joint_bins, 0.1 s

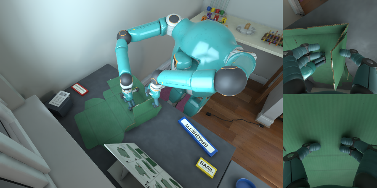R joints 86 43 -85 90 81 -71 -22, 484 -98 2, 2 2 -100, 1 100 2, 45, tips 0 -31 129, 12 33 130, -12 31 130. L joints 120 47 -109 113 108 -47 -22, 390 22 121, -3 -21 -98, 19 96 -21, 45, tips 0 32 129, 12 -31 130, -12 -31 130. Torso joints 467. Base. Camera 752 445 838, -36 -53 -77, -83 56 1

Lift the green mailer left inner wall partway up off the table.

128 128 128 128 128 128 128 99 128 128 128 128 128 128 128 128 128 127 137 127 131 126 127 127 91 128 128 128 128 128 128 128 128 128 128 128 128 128
